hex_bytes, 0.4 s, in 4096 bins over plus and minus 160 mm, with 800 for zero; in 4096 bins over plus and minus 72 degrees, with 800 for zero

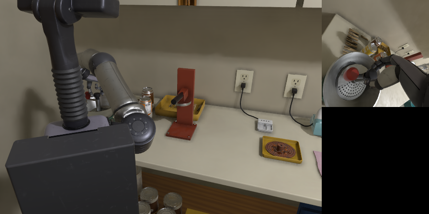R -312 487 1142, 0 100 -1, 83 0 55, 33, tips 14 16 105, 20 62 105, 5 63 106, -9 37 46. Base. Camera 671, -1 44 90, 100 2 0

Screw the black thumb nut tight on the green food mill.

7F78008007F88052799108008008008008008008008008008007F3827800800800
